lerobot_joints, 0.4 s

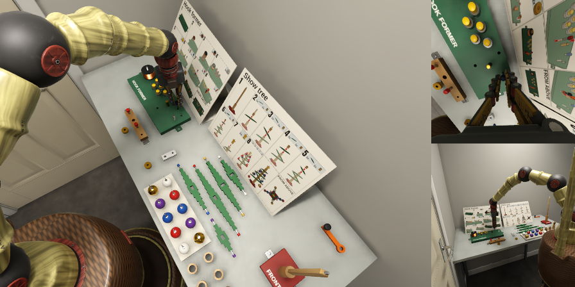R joints -23 32 31 69 0 47 142, 653 271 78, 0 0 -100, 88 -47 0, 11. Torso joints 244. Base. Camera 350 -272 877, 32 33 -89, 73 -69 1
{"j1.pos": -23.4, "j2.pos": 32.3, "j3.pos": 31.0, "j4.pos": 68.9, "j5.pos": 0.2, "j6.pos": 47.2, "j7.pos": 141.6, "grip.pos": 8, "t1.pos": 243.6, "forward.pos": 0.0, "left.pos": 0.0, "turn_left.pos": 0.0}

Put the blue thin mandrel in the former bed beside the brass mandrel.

{"j1.pos": -23.4, "j2.pos": 32.6, "j3.pos": 31.1, "j4.pos": 68.9, "j5.pos": 0.2, "j6.pos": 46.8, "j7.pos": 141.6, "grip.pos": 0, "t1.pos": 243.6, "forward.pos": -0.1, "left.pos": -0.1, "turn_left.pos": 0.0}
